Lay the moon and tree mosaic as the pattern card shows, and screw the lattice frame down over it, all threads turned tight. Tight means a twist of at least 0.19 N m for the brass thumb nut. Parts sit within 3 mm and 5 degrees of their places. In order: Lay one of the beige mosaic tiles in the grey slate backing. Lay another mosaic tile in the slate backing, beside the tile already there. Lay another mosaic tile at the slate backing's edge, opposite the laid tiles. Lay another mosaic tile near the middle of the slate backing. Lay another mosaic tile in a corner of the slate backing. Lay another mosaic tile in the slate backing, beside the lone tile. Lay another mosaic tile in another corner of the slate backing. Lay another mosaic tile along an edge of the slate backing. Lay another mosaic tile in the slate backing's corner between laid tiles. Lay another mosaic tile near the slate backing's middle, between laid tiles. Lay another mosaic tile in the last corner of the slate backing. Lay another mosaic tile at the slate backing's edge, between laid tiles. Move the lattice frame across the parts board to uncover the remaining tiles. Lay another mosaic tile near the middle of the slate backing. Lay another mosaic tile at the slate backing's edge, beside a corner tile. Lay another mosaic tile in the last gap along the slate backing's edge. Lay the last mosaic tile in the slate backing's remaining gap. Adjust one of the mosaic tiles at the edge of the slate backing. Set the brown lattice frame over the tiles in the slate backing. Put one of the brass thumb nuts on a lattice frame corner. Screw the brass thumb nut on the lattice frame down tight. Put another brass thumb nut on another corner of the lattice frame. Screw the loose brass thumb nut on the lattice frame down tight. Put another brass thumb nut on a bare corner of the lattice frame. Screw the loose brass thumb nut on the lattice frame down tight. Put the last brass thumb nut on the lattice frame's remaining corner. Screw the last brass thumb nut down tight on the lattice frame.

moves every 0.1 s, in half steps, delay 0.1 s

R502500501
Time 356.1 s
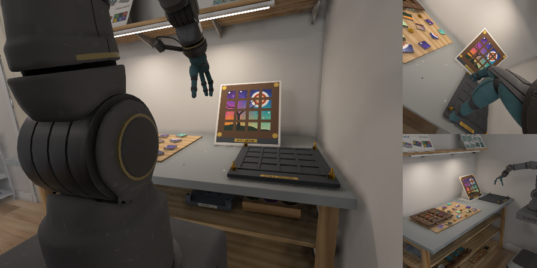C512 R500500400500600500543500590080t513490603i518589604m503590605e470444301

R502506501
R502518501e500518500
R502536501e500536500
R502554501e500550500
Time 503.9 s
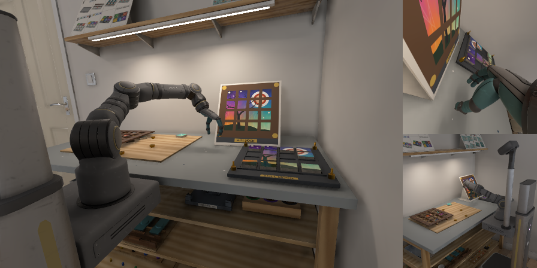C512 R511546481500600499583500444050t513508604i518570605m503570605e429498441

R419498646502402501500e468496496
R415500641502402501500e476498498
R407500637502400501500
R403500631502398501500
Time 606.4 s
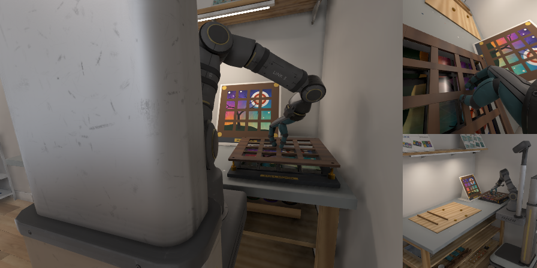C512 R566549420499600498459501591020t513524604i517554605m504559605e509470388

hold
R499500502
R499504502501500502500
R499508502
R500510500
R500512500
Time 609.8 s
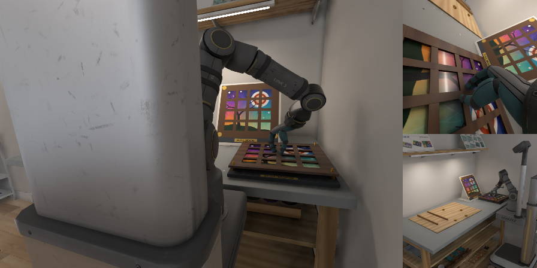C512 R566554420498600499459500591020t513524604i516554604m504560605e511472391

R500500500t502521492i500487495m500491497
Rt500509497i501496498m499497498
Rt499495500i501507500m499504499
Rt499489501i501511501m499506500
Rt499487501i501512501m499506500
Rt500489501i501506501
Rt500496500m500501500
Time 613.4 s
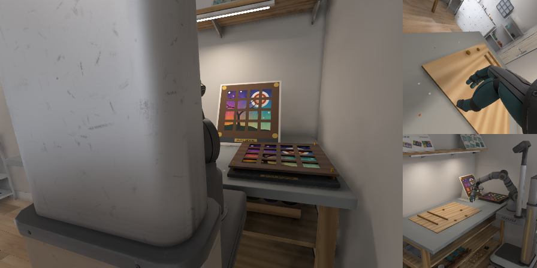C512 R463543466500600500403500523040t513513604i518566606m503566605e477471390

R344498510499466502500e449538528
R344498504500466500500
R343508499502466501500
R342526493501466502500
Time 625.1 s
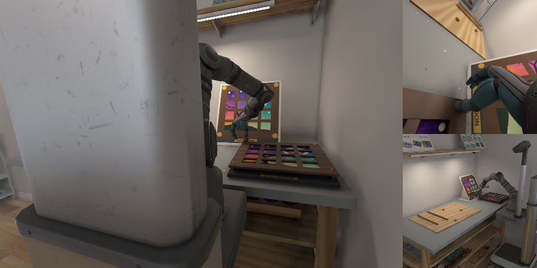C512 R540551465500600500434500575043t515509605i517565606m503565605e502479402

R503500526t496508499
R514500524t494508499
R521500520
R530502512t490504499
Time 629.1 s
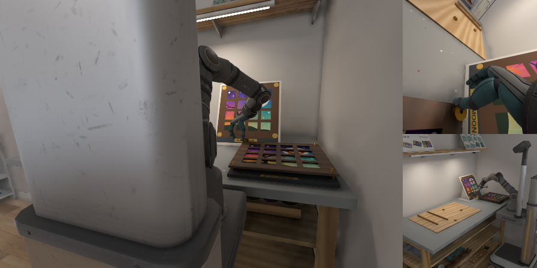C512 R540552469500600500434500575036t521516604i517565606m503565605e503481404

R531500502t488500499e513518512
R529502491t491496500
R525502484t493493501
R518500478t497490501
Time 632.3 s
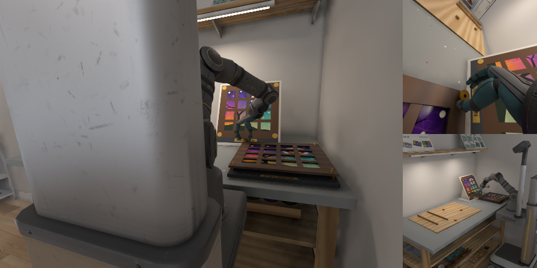C512 R545552464500600500434500575040t512512604i517565606m503565605e504481403

R480498499t501502500
R474498503
R477498508t501504500
R479500515
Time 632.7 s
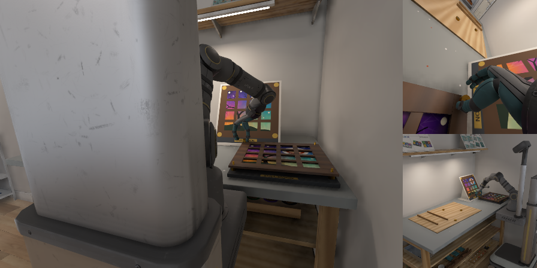C512 R541552464500600500434500575042t513510605i517565606m503565605e502479402

R486500521t500507500
R493500527
R503500528t498508499
R512500524t495508499
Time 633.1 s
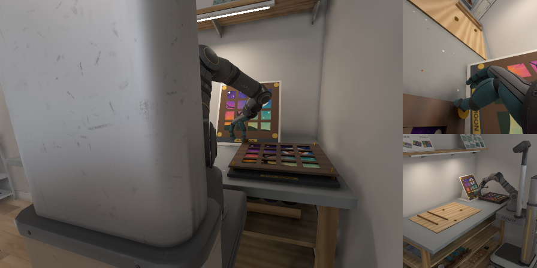C512 R539552468500600500434500575040t520512605i517565606m503565605e502480403

R521500520t492507499
R528500512
R531500502t490498500
R527500493t491495500
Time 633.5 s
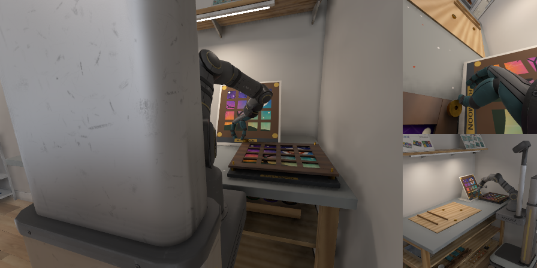C512 R543552470500600500434500575028t514524603i517565606m503565605e504483405

R524500486t493491501
R518500478t496489501
R509500473t499488502
R499500473t502488501
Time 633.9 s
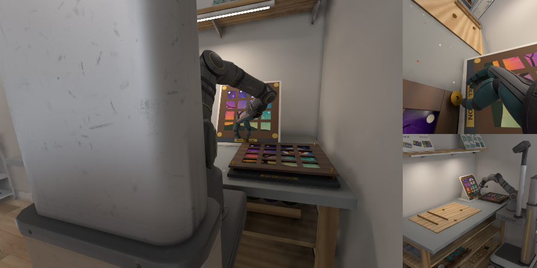C512 R546552468500600500434500575034t505518603i517565606m503565605e506482404

R490500475t505490501
R484500481t507494501
R480500490t506498500
R477500500t505502500e482494499
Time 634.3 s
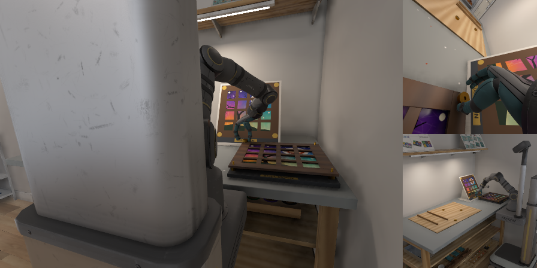C512 R543552464500600500434500575044t511508605i517565606m503565605e504479402

R475500502t502505500
R471500499t501506500
R485498486500484500500t500506500
R510498470500456500500t499504500
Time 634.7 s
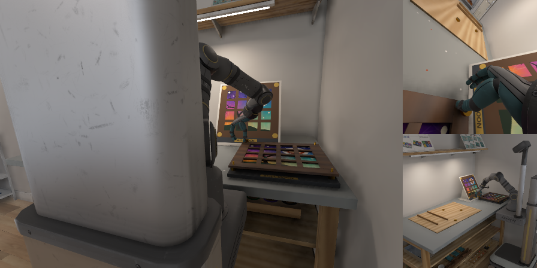C512 R539552464500600500432500574039t513513605i517565606m503565605e501478401

R534500468500430500500t499501500
R543500480498416501500
R538502498498412501500
R530504512498412501500
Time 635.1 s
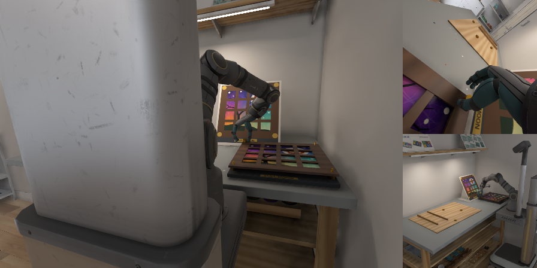C512 R545552460500600500407500536038t513514605i517565606m503565605e511486406

R519504515500430500500
R510502511500458500500
hold
hold
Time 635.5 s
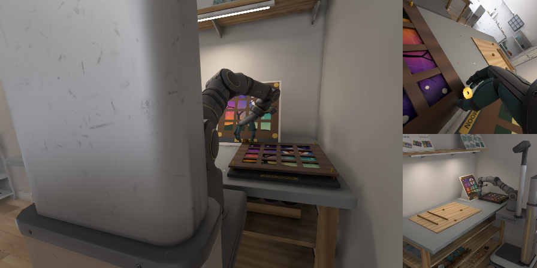C512 R547552462500600499400500504038t513514605i517565606m503565605e518496410

R500500500
hold
Rt500506500i500493500m500494500
Rt500511500i500487500m500489500
Rt500512500i500493500m500489500
Rt500505500i500494500m500495500
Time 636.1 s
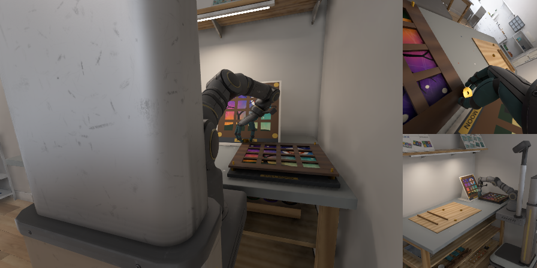C512 R547553462500600500400500504021t513522605i517555606m503556606e518496410

Rt500500499i500497499
Rt501510497i500491497m500496498
Rt502520493i500486495m500493497
Rt501517494i500489496m500494497
R502498501502520501500t501516495i499489497m500494498e488488499
R501498502502552501500
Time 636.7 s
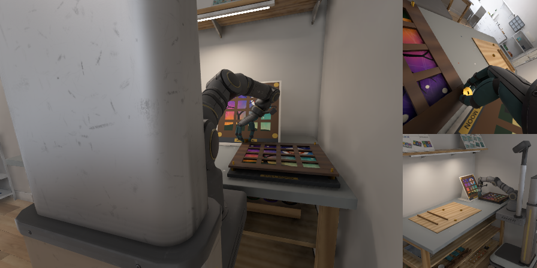C512 R547553462500600500400500505016t513524604i518552605m503554605e518496410

R501498502500584500500t501515496
R501498504500600500500t501516495i499488496m501493498
R501498504500604500500e443430466
R501498502500604500500t500517494i499487495m501493497
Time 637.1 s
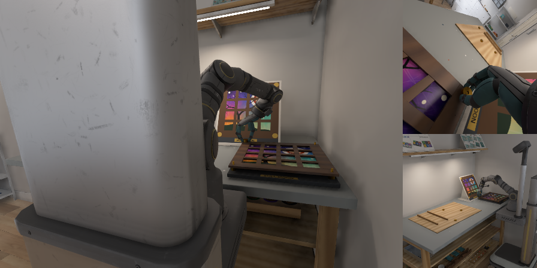C512 R547553462500600500414500551016t514524604i518553606m503554605e510485405

R503498503500604500500t499516495i499488496
R503498503500606500500t499515495i499489496m500494497e437446458
R503498503501606498500t500514496
R506498502501606498500i499490497m500495498
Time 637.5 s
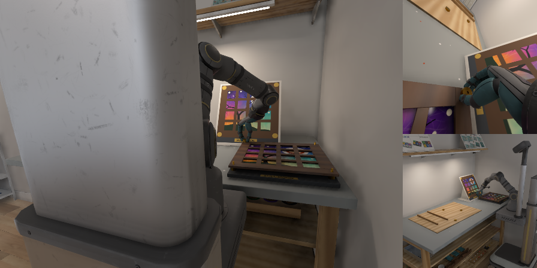C512 R546553463500600500468500595017t514524604i518552605m504554605e499475398

R506498502501586498500
R506498500500552500500
R506498500500522500500
hold
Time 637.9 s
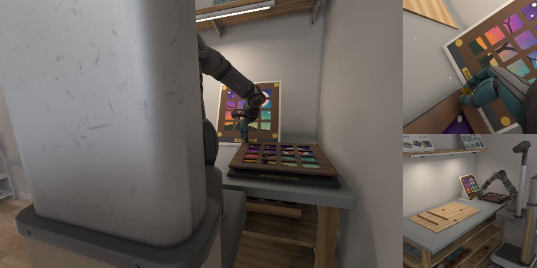C512 R546553463499600500505500600017t513524604i518552606m504554605e492471394

Rt500514496i499491497
hold
R507498498501518498500e485500500
R509500498501550498500
R509500498498580499500
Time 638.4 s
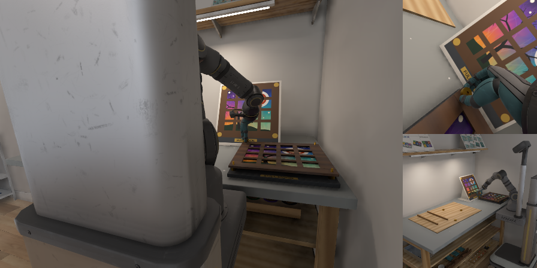C512 R546553463500600500511500599017t513524604i518552606m504555605e490471394

R509500498498596499500e416524513
R509498498501582498500e416534521
R509498496501550496500e441528517
Rt504514496e475514508
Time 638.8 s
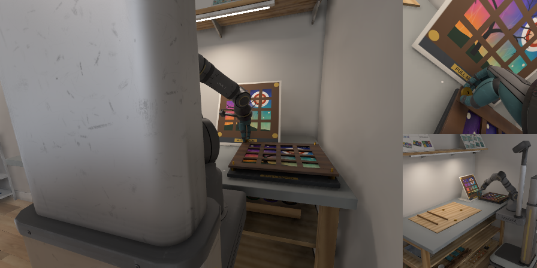C512 R546553463500600500559500581017t510524604i518551605m504555605e477475396

hold
R510498494500502500500
hold
hold
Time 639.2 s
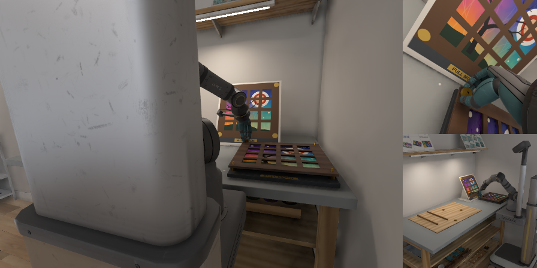C512 R546553463500600500561500579017t511523604i518551605m504555605e476475396

R510500494498530499500
R512500493498554499500t505514496
R510498492499552498500
R510498492501530498500
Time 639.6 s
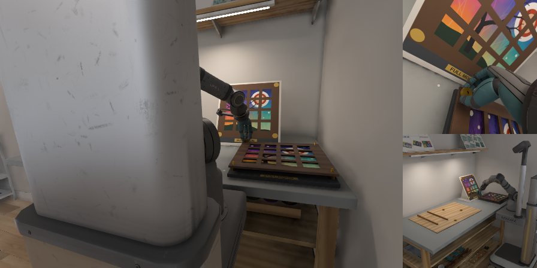C512 R547553463499600500574501567017t511523604i519551605m504555605e469482400

hold
hold
Rt506515496
R508498492498504499500
R508498492498514499500
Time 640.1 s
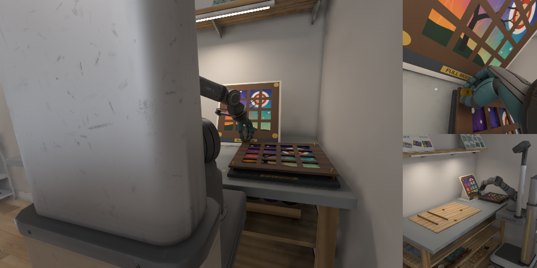C512 R547553463500600501579500561018t512523604i519552606m504555605e468483400

R508498492498524499500
R508500492498532499500
R508500492500532500500
R508500492501524498500
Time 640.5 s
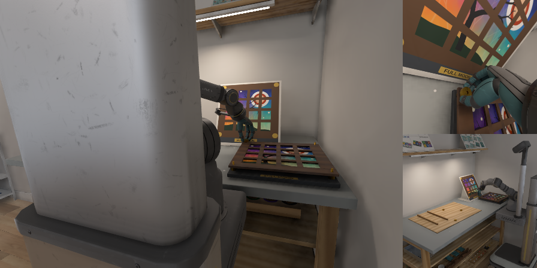C512 R547553463500600500587500549018t511523604i519552606m504555605e464489403

Rt507515496e487524509
R506498491498506499500
hold
Rt507515496i498489496m500497499
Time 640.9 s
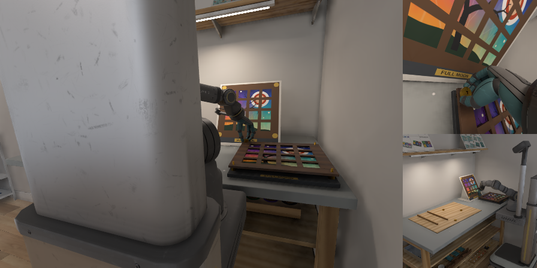C512 R547552463500600501590500544018t513523605i519553606m504552604e462492404

Rt505514496m500499500
Rt504511497i499492497
Rt501504499i500497499
Rt500499500i501500500m500500499
Rt500499500i500501500m500501500
Rt500498500i500502500m500502500
R502500501t500498500i500502500m500503500
Rt500495500i500507500m500506501
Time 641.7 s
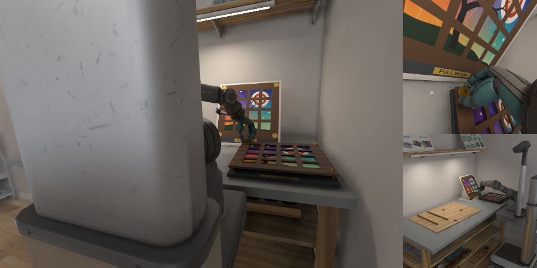C512 R548552462500600500590500544022t514520605i519556606m504554604e462492404

Rt500492500i499510500m500510501
Rt499494500i499507500
Rt499497500i499503499m500506500
hold
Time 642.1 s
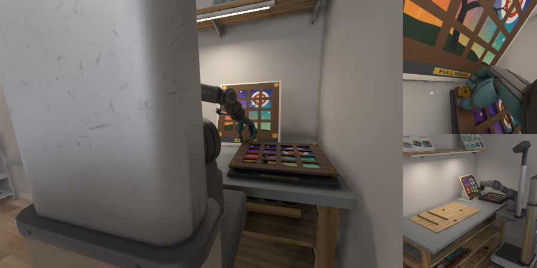C512 R548552462500600500590500544038t513514605i518565606m504563605e462492404

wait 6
R502496501
R502490501
R502472499
R498454501500498500500
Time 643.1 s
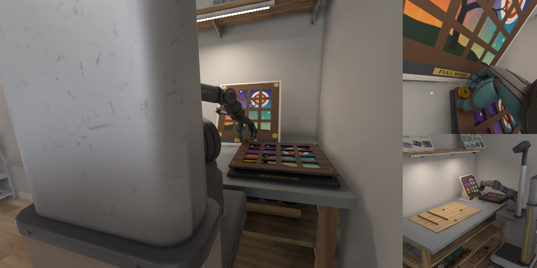C512 R548551462500600500590500544039t513513605i518565605m504565605e462492404

R478452519500486500500
R451462543500470500500
R416478566500450500500e494474476
R387490582500434500500e495472472
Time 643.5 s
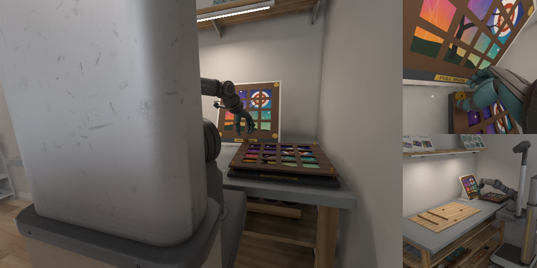C512 R542544467500600500585500553039t513513605i518565605m504565605e461488400

R368498583500428500500e496472470
R357500578500428500500e500472471
R350500565499430502500e499474473
R346498556501432502500e498480477
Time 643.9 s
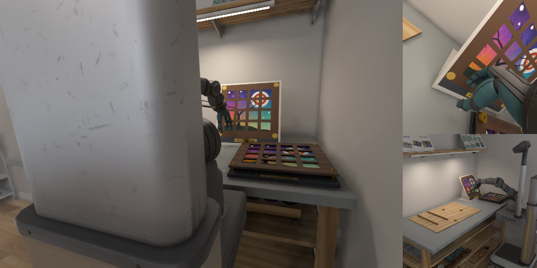C512 R519544481501600500555500583039t513513605i518565605m504565605e461484396

R342498547501438502500
R341500536502442501500
R339500527500450500500
R340498519499454502500e477504484
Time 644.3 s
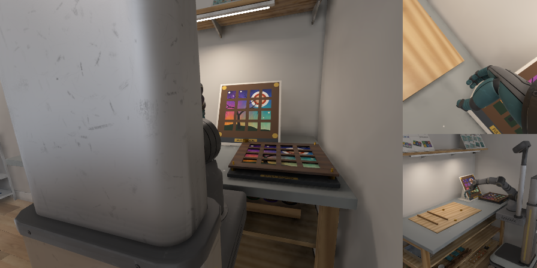C512 R491544490501600500520500598039t513513605i518565605m504565605e459482392

R338500510499462502500e469512483
R337502504499468502500e463518482
R336518493499478502500e456526480
R344534487499484502500e452534479
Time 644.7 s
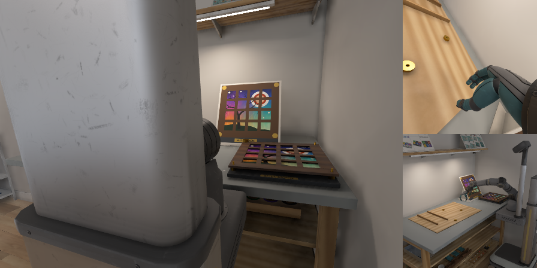C512 R462544492501600500498500600039t513513605i518565605m504565605e452485389

R366544483499490502500e455536482
R399544483502492501500e465532484
R443528489
R474514495
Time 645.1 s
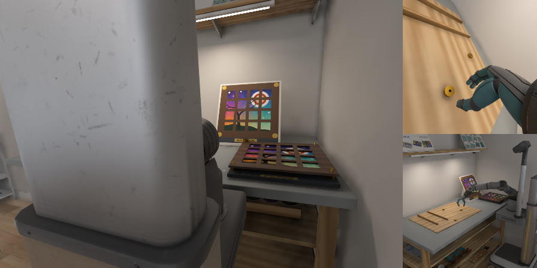C512 R440551489501600500491500600039t513513605i518565605m504565605e446491386

hold
hold
hold
R502510499499500502500
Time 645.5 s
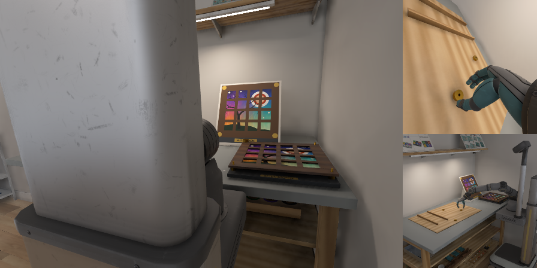C512 R438552489500600500491500600039t513513605i518565605m504565605e445491386

R501524498
R501534498
R501536498
R502526499
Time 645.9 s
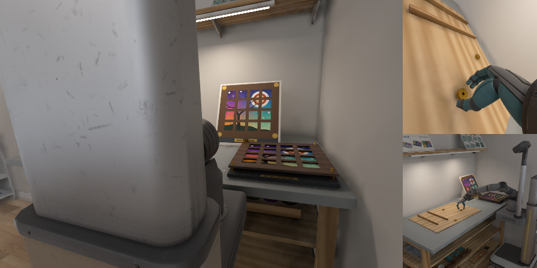C512 R437558489500600500491500600039t513513605i518565605m504565605e445492387

hold
hold
hold
Rt500505500i500498500m500498500
Rt500507500i500496500m500495500
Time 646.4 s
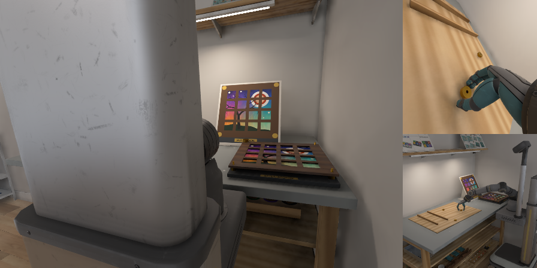C512 R438559489500600500491500600038t513514605i517565605m504565605e445492387

Ri500496500
Rt500506500i500496500m500495500
Rt500505500i500496500m500495500
Rt500505500i500496500m500495500
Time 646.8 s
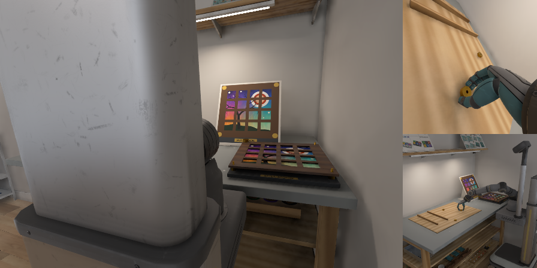C512 R438559489500600500491500600023t513522605i517559605m504557605e445492387

Rt500505500i500496500m500495500
Rt500500499i500496500m499500500
Rt500504499i500499500m500499500
Rt501511497i500496499m500497499
Rt501516495i500493498m500495498
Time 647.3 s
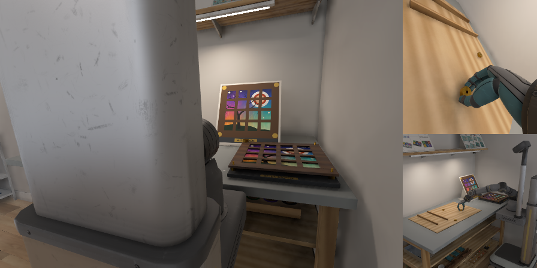C512 R438559489500600500491500600021t513523605i518557605m503556606e445492387

Rt501512497i500494498m500496498
Ri500493498m500495498
hold
R502494501
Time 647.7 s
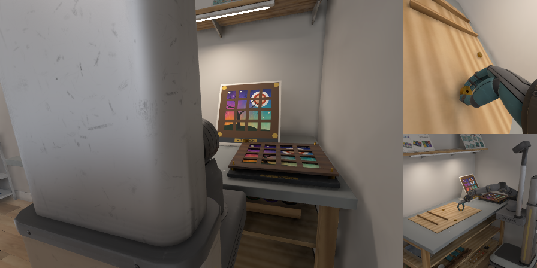C512 R438559489500600500491500600019t513525604i518557605m503556605e445492387

R502474501
R506452500
R529430491498504499500
R560424483498508499500e516460477
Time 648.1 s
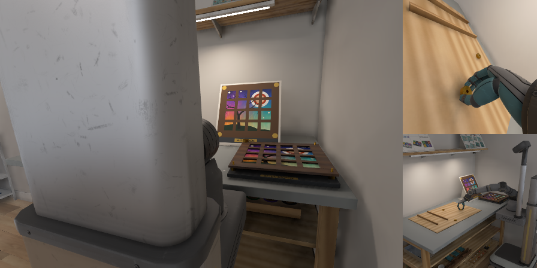C512 R438554489500600500491500600019t513525604i518557605m503556605e446490386

R600432473500512500500e526448472
R630450464500514500500t501512497i499492498e535444470
R647472461500516500500t501514496i499491498m501494499e542444474
R652488458498516499500t501516495i499490497m501494498e544450481
